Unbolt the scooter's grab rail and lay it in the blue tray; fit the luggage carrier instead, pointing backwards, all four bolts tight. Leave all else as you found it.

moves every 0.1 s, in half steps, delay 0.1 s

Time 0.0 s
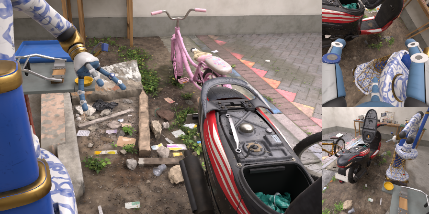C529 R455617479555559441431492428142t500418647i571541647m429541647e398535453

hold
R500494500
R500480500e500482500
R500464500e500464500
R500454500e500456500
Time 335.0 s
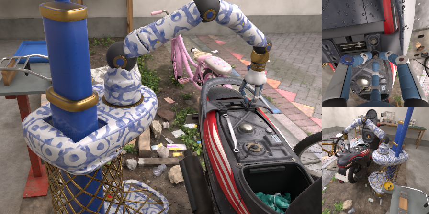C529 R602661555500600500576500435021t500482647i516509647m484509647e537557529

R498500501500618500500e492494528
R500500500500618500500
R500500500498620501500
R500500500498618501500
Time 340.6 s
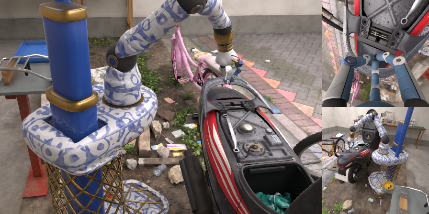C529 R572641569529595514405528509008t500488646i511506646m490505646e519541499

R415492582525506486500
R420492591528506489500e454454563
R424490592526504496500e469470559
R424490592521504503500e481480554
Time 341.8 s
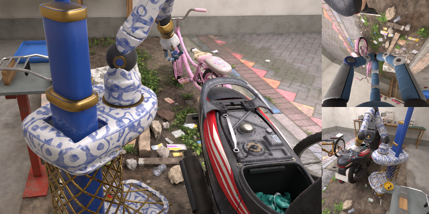C529 R514637621524587544406510532008t500488646i511506646m490505646e507529533

R392500543509504519500
R390500537507504520500
R387500532506504519500e493506543
R383502524506504519500e491508545
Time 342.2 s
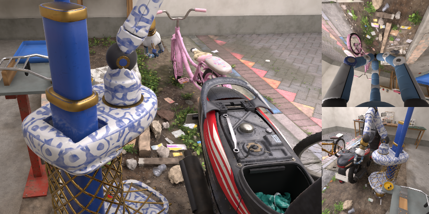C529 R490637629514587548407496536008t500488646i510506646m490505646e504530542

R383504517500504521500
R384504510494504521500
R380502506486504520500
R382504499479504518500e501530568
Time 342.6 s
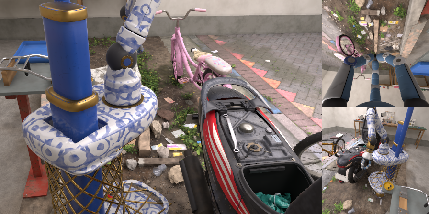C529 R464638632503590544410484540008t500488646i510506646m490505646e502533554

R383506490473506515500e495534576
R383510485471506512500e479536579
R387512479471506509500e465536578
R391516475470506505500e456540580
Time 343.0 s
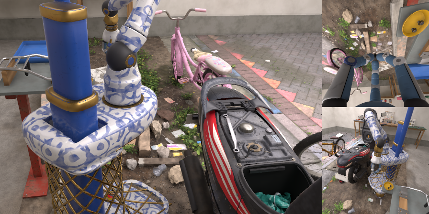C529 R438640629497597525413485548008t500488646i510506646m490505646e497540571

R402526479470508499500e447548583
R413538482470508496500
R429550488476506497500
R445560495485506497500
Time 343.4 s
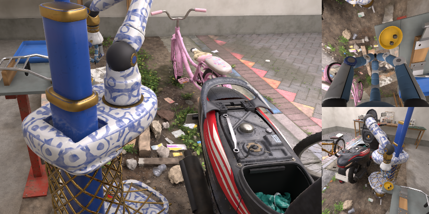C529 R418650624500600502416498555008t500488646i510506646m490505646e485551588

R459560498492508499500
R469550501497508500500
R480536501
R489524502
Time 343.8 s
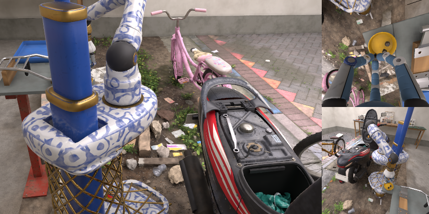C529 R412659624500600499419501558008t500488646i510506646m490505646e477558594

R496512501
hold
hold
hold
hold
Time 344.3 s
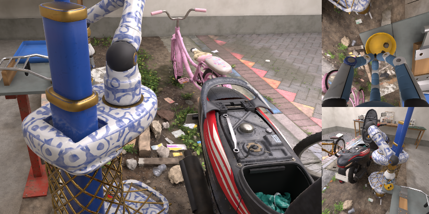C529 R411661624500600500419500558008t500488646i510506646m490505646e476559595

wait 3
R499506498
R499516498i488495494
R500526500e499518511
R500530500e499520511
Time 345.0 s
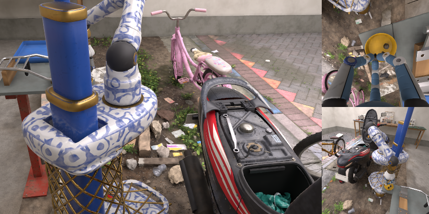C529 R411665624500600500419500558008t500488646i510506646m490505646e476561596

R500526500e497516508
R500518500
R500510500
hold
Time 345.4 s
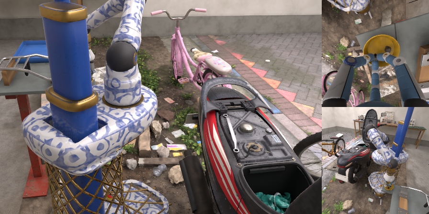C529 R411668624500600500419500558008t500488646i510506646m490505646e475564598

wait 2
R500500500t500508496i490496495m508494495
R500504500t500507496i492497496m507495496
R502506499t500506497i493497497m506495497
R502508499t500505497i494498497m505496497
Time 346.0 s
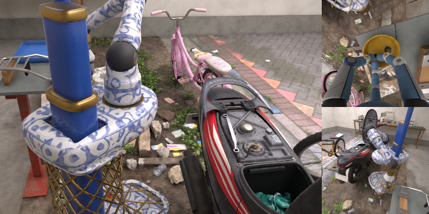C529 R411669624500600500419500558008t500488646i510506646m490506646e475564598

R500508500t500505498i495498498
R500500500t500504498m504496498
hold
R500500500
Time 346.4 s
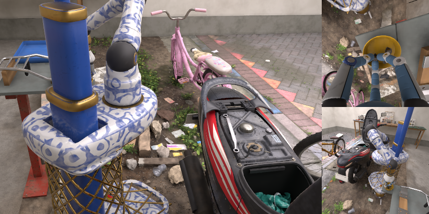C529 R411669624500600500419500558009t500488646i511507646m489506646e475564598

hold
hold
hold
Ri496498498m504497498
Rt500502499i498499499m502499499
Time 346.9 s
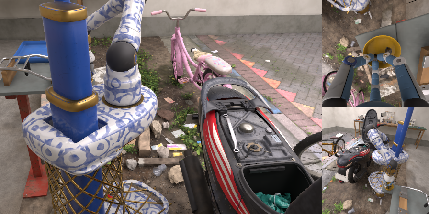C529 R411669624500600500419500558009t500488646i511507646m489506646e475564598

Rt500499500i501500500m499500500
Ri501501500m499500500
Rt500498500i501501500m498501500
Rt500498500i502501500m498501500
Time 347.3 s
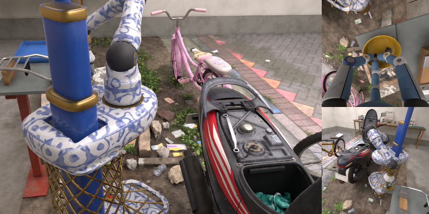C529 R411669624500600500419500558012t500487646i512507646m488506647e475564598

Rt500496500i503502500m497502500
Rt500497500m497502500
Ri502501500
Rt500499500
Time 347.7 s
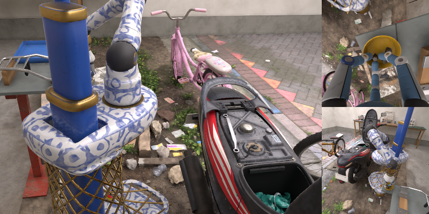C529 R411670624500600500419500558019t500483646i515509646m485508646e475564598

Ri501500500m499501500
Rt500499501
hold
hold
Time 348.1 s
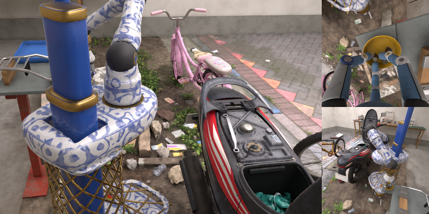C529 R411670624500600500419500558021t500482647i515509646m484509647e475564598

hold
R500494500
R500488500
R500484500
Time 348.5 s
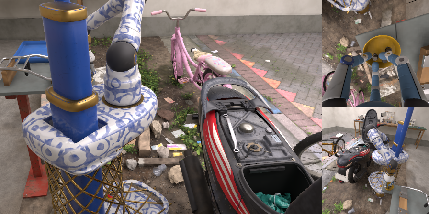C529 R411668624500600500419500558021t500482647i515509646m484509647e475564598

R500480500
R500474500
R500472500500504500500
R502472499500522500500
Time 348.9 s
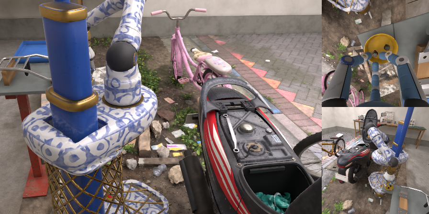C529 R411663624500600500419500559021t500482647i516509646m484509647e475561596

R504468499500542500500t500498500i502501500m499501500
R511454498505554503500
R521440500511556506500e518440453
R538434504519558510500e530428434
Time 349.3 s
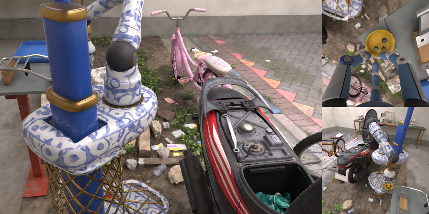C529 R413654624498600505446495584024t500480647i517510646m483510647e477551589

R558438508525560513500
R580452513527562516500
R595468518526564517500
R606482519524564516500
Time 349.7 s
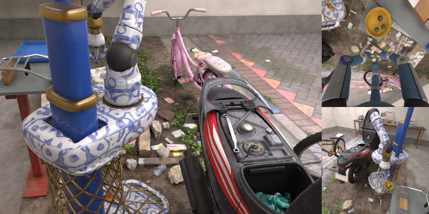C529 R429643628494596526491474596024t500480647i517510646m483510647e482534569

R614488518524566516500
R614492515523566517500
R615494514523566517500
R617494510519566518500
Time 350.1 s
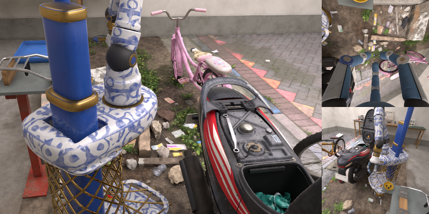C529 R455641632499589545541459582024t500480647i517510646m483510647e477525554

R615494501513566518500
R616496497509568519500e503492482
R614496491504568520500
R619498484504570523500
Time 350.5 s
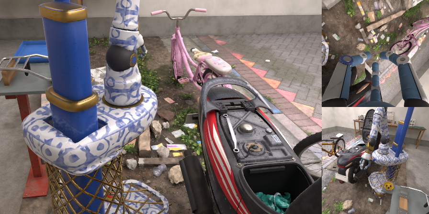C529 R483640630510587549585467542024t500480647i517510646m483510647e478523549

R614498478506568522500
R611498473507568520500
R610498465507570520500
R609498458509570519500
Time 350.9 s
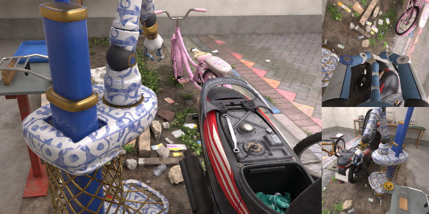C529 R505640625519587546598480498024t500480647i517510646m483510647e481523546

R607498452510570521500
R602500446511568519500
R602500441513568518500
R597500435513570518500
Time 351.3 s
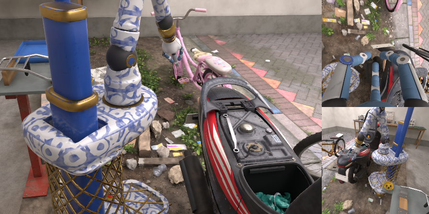C529 R527641613528586542586497449024t500480647i517510646m483510647e485523544

R594502429513570518500
R589504426510566518500
R585504421507566520500
R582506418503566524500e553510454
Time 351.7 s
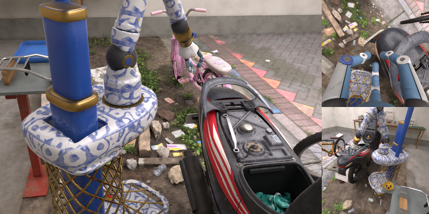C529 R549642594534589530542514411024t500480647i517510646m483510647e492524538

R580506418499566527500e557514456
R585506421498566528500e556518467
R589506428498564531500e561526482
R595506439495564531500e567534492
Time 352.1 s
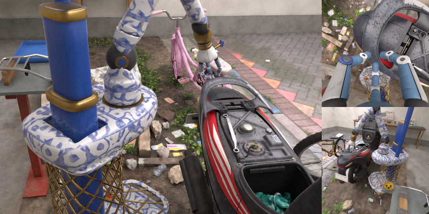C529 R565644579526595517498518402024t500480647i517510646m483510647e505528531

R599506449494564529500e577546500
R599510459492562531500
R593518470491560529500
R583528476493560522500
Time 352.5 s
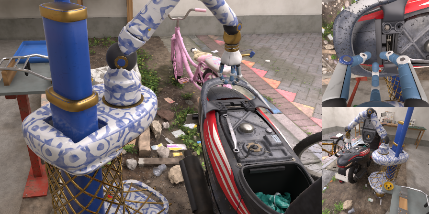C529 R588647569505600503445505417024t500480647i517510646m483510647e523541532

R571536481495558515500
R555538484495554507500
R542536487496550501500e523538536
R525526492499530498500e509520532
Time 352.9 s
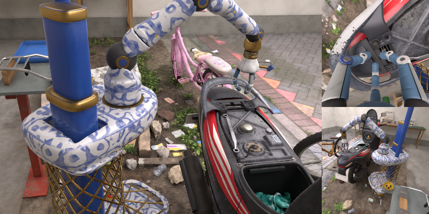C529 R598654566499600500419499442024t500480647i517510646m483510647e533553538

R515514495e504512517
R507508496
R504502499
hold
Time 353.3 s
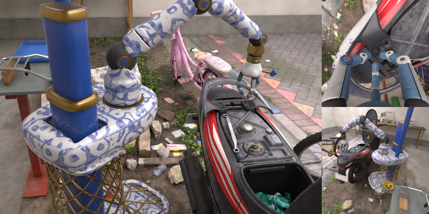C529 R600656565500600500417500445024t500480647i517510646m483510647e534555541

hold
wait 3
R500510500
R499520498
R500524497e502508511
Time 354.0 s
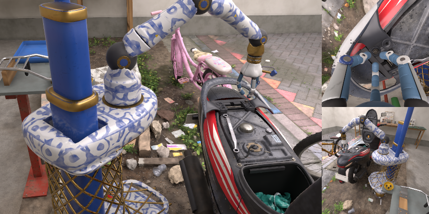C529 R600658565500600500417500445024t500480647i517510646m483510647e534556541

R500522497e502508514
hold
R500504500
R500500500
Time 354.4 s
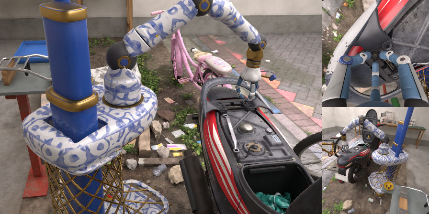C529 R600661565500600500417500445024t500480647i517510646m483510647e535557543

hold
hold
R500502500
R500506500e498502510
R500508500e498502513
